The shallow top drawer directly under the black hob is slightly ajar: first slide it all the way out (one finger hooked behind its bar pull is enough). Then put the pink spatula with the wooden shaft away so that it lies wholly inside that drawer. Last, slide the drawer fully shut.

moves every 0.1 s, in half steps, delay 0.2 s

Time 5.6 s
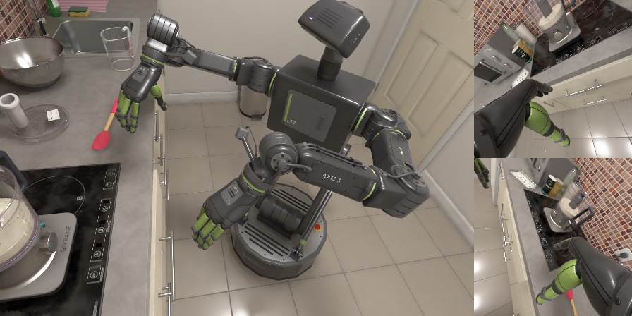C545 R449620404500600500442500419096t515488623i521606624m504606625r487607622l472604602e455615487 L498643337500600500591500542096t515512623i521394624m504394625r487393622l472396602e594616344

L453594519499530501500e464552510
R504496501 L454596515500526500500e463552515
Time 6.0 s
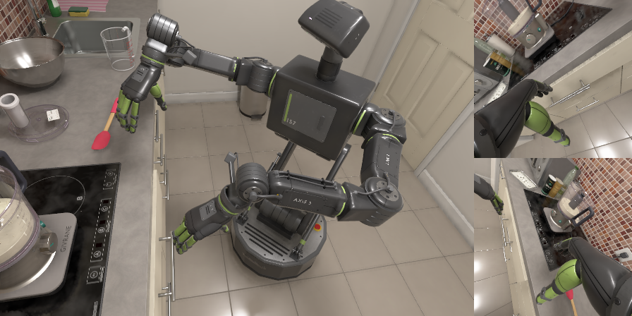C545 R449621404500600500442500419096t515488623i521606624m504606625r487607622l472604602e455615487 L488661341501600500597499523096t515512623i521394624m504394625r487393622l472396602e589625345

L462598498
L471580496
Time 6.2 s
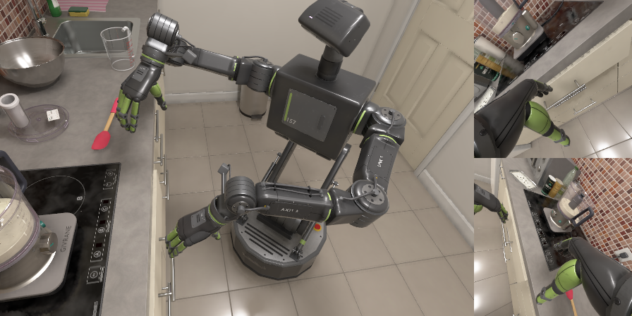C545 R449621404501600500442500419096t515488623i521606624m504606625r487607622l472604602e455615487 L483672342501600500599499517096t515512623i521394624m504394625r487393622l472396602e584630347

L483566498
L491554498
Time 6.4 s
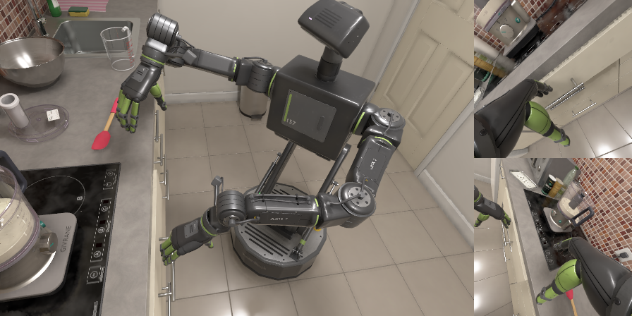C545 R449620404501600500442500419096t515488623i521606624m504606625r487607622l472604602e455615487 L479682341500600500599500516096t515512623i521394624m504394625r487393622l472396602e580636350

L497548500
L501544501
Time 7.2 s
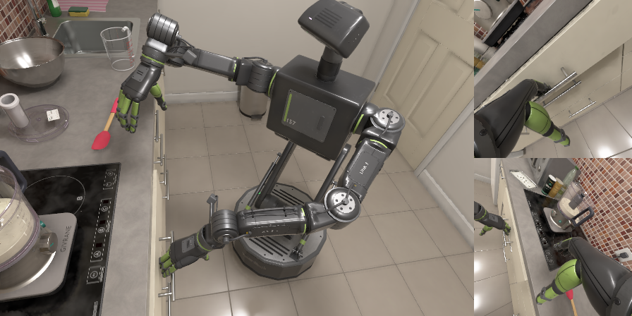C545 R449620405501600500442500419096t515488623i521606624m504606625r487607622l472604602e455615487 L477699341500600500599500517096t515512623i521394624m504394625r487393622l472396602e577646354

hold
L506496500
hold
L504496501
hold
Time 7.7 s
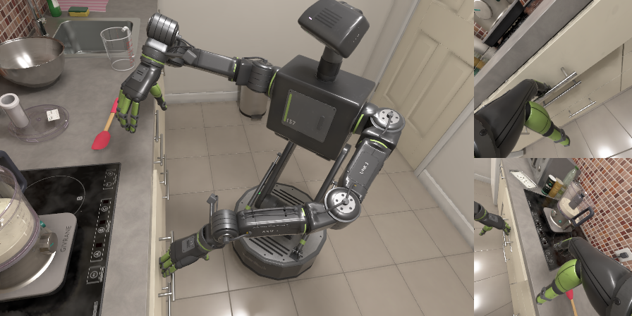C545 R449620404501600500442500419096t515488623i521606624m504606625r487607622l472604602e455615487 L477699341500600500599500517096t515512623i521394624m504394625r487393622l472396602e577646354

Li500502501
R500498503t500505501i500495501m500494500r500494500l500496502 L507496501
R492502512500506500500t500512501i500488501m500488500r500488500l500491505 L516496503
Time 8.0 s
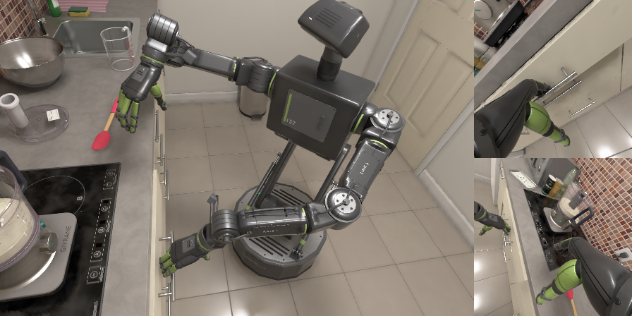C545 R449620404501600500442500419096t515488623i521606624m504606625r487607622l472604602e455615487 L477699341500600500599500517096t515512623i521393624m504394625r487393622l472396602e577646353

R477510525500514500500i500486501m500488500r500488500l500492504 L530498506
R460518545500522500500t500513500i500488500m500488500r500488500l501494503 L554500509503500500500e551496468
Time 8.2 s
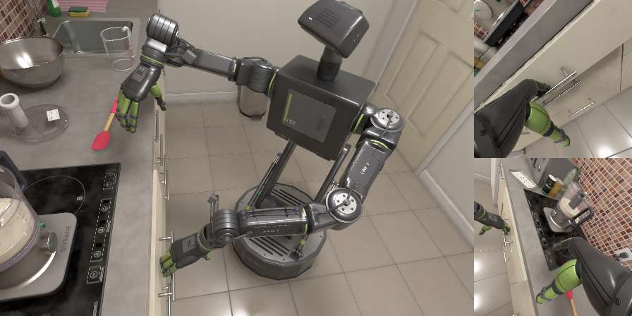C545 R448621405501600500441500419096t515491624i521602625m504603625r488603622l472602604e455615487 L478699341500600500599500517096t515512623i521393624m504394625r487393622l472396602e577646353

R445524558500530500500t500512500i500489500m500488500r500488500l501492503 L576500512i500507503e573500461
R436528568500536503500t500513500i500489500m500488500r500488500l500492503 L597498515504500501500i500510504e590504457
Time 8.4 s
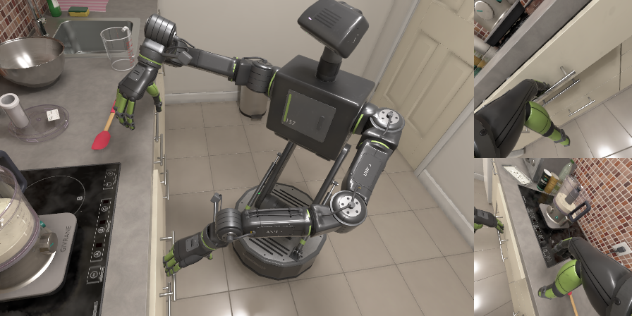C545 R443623410501600500434500425076t515501624i521591626m504593625r488593622l472596607e455617491 L482699342500600501599500517096t515512623i521388621m504394625r487393622l472396602e583646349

R431530570500538503500t500513500i500489500m500488500r500488500l500490502 L611498517507500501500i500511504
R430532572500536500500t500511500i500489500m500488500r500488500l500487500 L616500518i500511504
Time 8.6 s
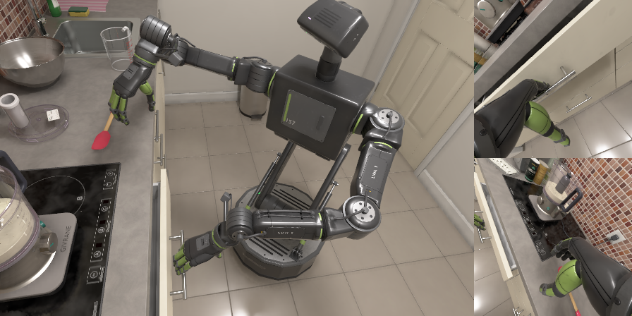C545 R438626415501600499427500431064t515507624i521586626m504587625r488587622l473592608e455618494 L488698343499600501599501517096t515512623i521388622m504394625r487393622l472396602e587646347

R427532572500538500500t500510500i500495500m500489500r500490500 L616500518506500500500i499510504
R427532572501538501500t500502500i500494500m500495500r500495500l500491499 L613500518508500500500i499509503
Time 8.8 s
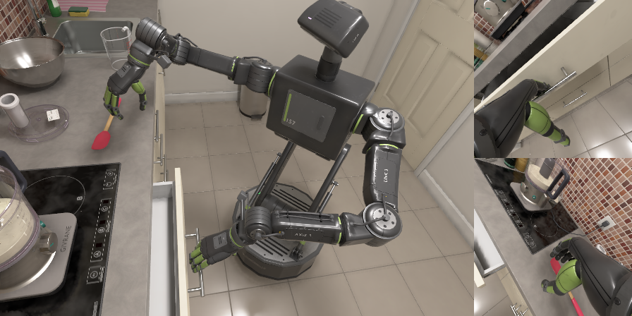C545 R430629423500600499418500442049t515515624i521579626m504580625r488580622l472585610e456620500 L500698345499600503599501517096t515512623i522391623m504394625r487393622l472396602e599646343

R429532570501538501500t500502500m500497500r500497500l500495500 L614500517508500500500i499509503
R429532570501538501500 L616500518507500498500
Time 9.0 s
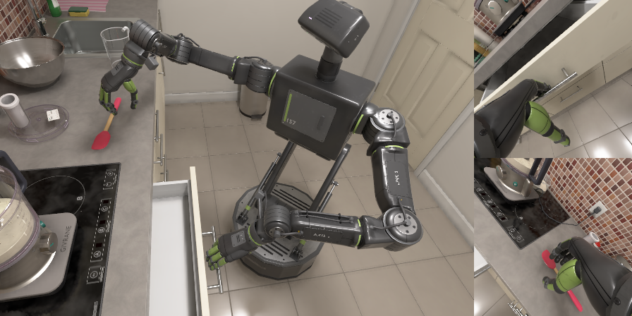C545 R420634432500600499409500458037t515521624i521574626m504572625r488573622l473577609e458623507 L514698347498600505599501517096t515512623i521395625m504394625r487393622l472396602e616647340

R430534569501536501500t501513498i500493499m500495499 L616500518507500498500i499505502e608488506
R439540561500532500500t500503499i500497499m500499499 L614500517507500501500e608486514
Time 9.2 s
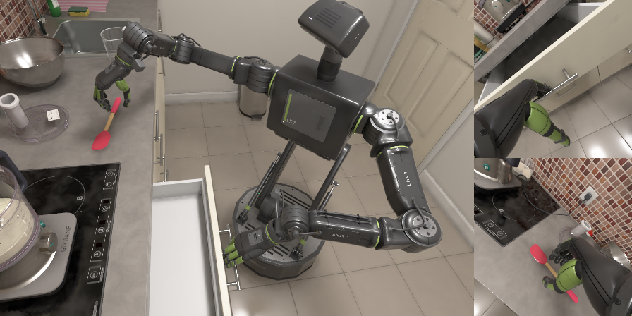C545 R414637438500600500405500467036t515520624i521572626m504572625r488572622l473574609e459624509 L523698348498600507599501517096t515512623i521396625m504394625r487393622l472396602e622647339

R453546549500528500500t500500501i500501500m500501500 L614500517507500501500e609484523
R473544530500516503500t499495501m500502501 L614500517507500501500i499503501
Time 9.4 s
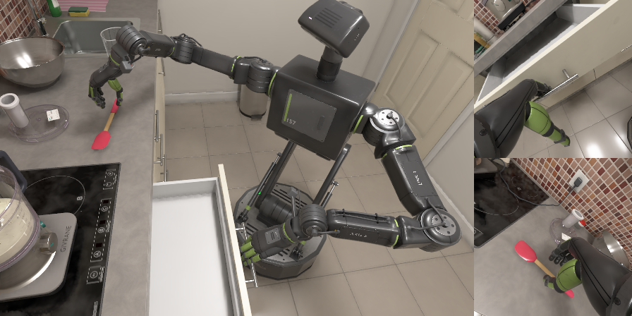C545 R406641445501600500402501480028t515526624i521568625m504569625r488571622l473573609e460625512 L535698350498600509599500517096t515512623i521397625m504394625r487393622l472396602e633646340

R489538512500506503500 L616500518507500498500
R500518503 L616500518507500498500i499501500
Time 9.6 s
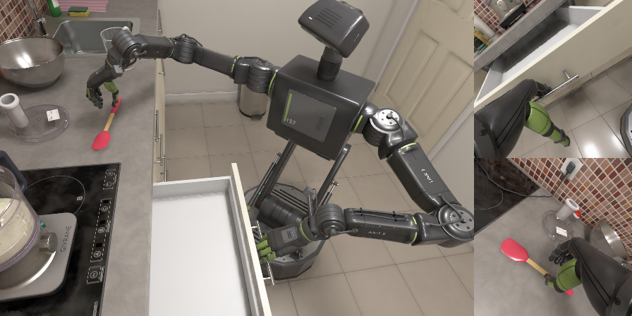C545 R401648450500600500401500490032t515523625i521570625m504571625r488571622l473573609e461627515 L549698353497599511599501517096t515512623i521398625m504394625r487393622l472396602e650644344

L614500517507500501500
L603498514507500501500i499503501
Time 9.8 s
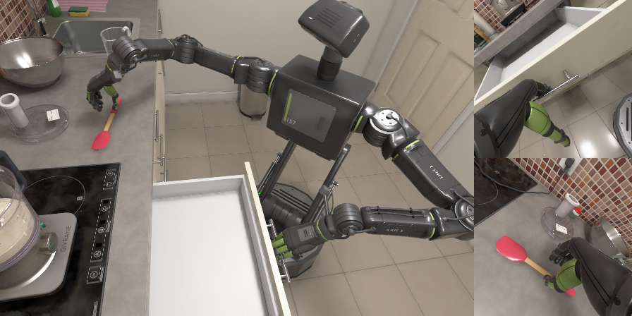C545 R400651451500600500400500491033t515523624i521571625m504571626r488571622l473573609e461627516 L558698354497599513599500517096t515512623i521395625m504394625r487393622l472396602e656643346

R504496501 L588498512
R503498500 L564500509i499500500
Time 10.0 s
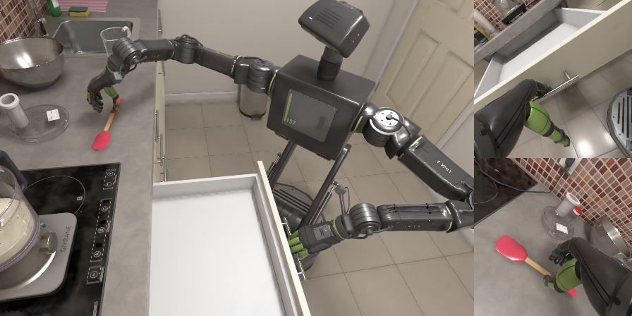C545 R400651451500600500400500490033t515523624i521571625m504571626r488571622l473573609e461627516 L571698356497599515599501517096t515512623i521397625m504394625r487393622l472396602e672638356

L543500506503500500500
L531500504i500501500
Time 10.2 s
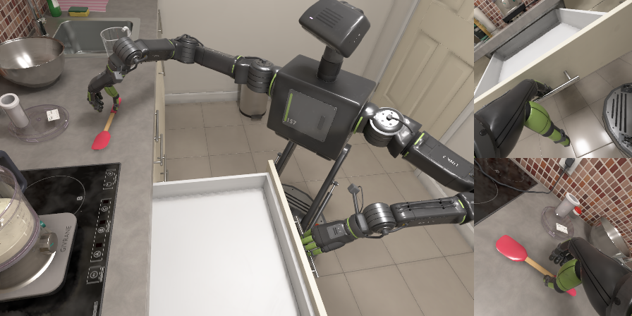C545 R400650451500600500400500490033t515523624i521571625m504571626r488571622l473573609e462627516 L577698357497599516599501517096t515512623i521396625m504394625r487393622l472396602e675636359

L529500504i500501500
L530500506
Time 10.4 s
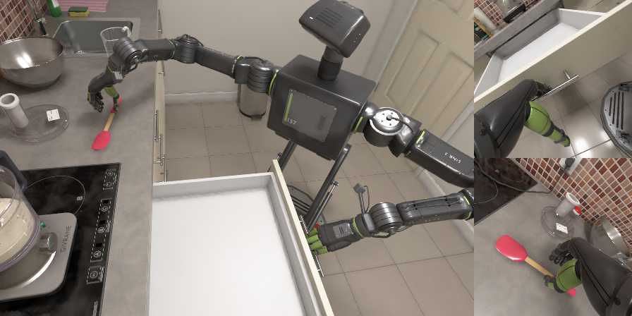C545 R400651451500600500400500490033t515523624i521571625m504571626r488571622l473573609e462627516 L581698358497599517599501517096t515512623i520394624m504394625r487393622l472396602e679634362

L529500504i500503501
L524500503
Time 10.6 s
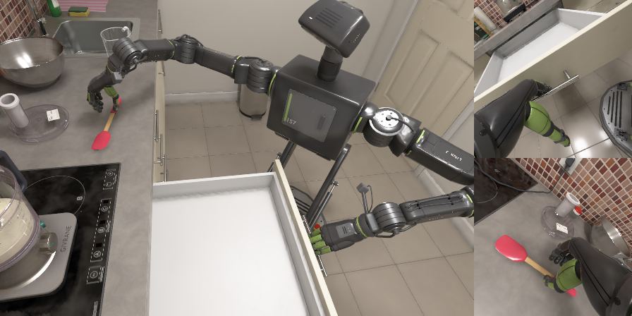C545 R400651451500600500400500490033t515523624i521571625m504571626r488571622l473573609e462627516 L583698358496599517599501517096t515512623i521392623m504394625r487393622l472396602e681633364

Li500510504
R506494503 Li500512505l500502501
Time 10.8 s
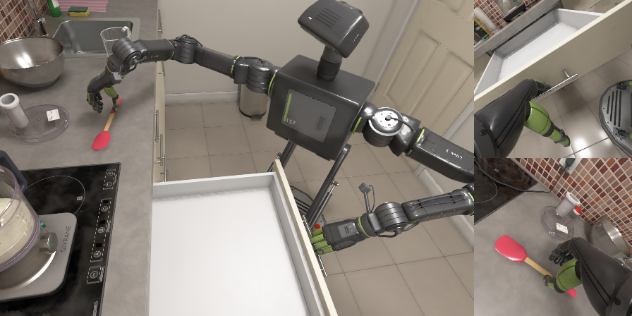C545 R400651451500600500400500490033t515523624i521571625m504571626r488571622l473573609e462627516 L584698359497599517599501517096t515512623i521387621m504394625r487393622l472394601e683632366

R506494500 Li500514505
R504496501 Li500515505l500503502
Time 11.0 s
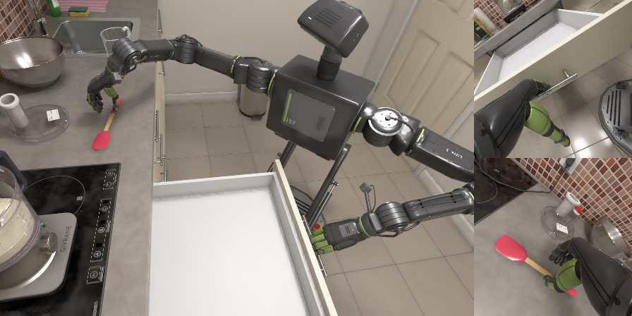C545 R400651451500600500400500490033t515523624i521571625m504571626r488571622l473573609e461627516 L585698359497599517599501517096t515512623i521387621m504394625r487393621l472394601e683632366

Li500517506l499502501
R503504503 L509504502i500517506r500502501l500504503
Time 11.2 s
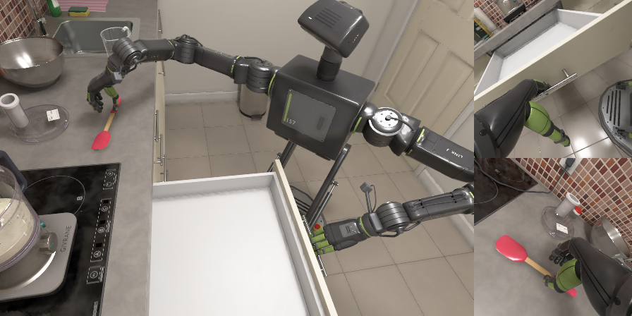C545 R400651451500600500400500490033t515523624i521571625m504571626r488571622l473573609e461627516 L585698359497599517599501516096t515512623i521387621m504394625r487392621l472393601e683632366

R501514501 L507504501i500519506l500505503
R497530500500502500500 L507504501i500519506
